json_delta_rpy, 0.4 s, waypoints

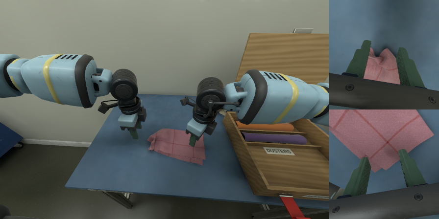R 461 -94 77, 0 -1 -100, 81 -59 1, 45. L 468 141 88, -1 0 -100, 100 -2 -1, 40. Base. Head 5 42. Camera 207 7 449, 74 6 -67, 9 -100 0

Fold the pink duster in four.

{"right": {"position": {"x": -9.9, "y": -17.6, "z": -29.9}, "rotation": {"roll": 0.0, "pitch": 0.4, "yaw": 26.3}, "grip": 0.37}, "left": {"position": {"x": -10.5, "y": -73.2, "z": -19.0}, "rotation": {"roll": -0.3, "pitch": 0.1, "yaw": -2.7}}, "head": {"pan": -0.1, "tilt": 0.0}}
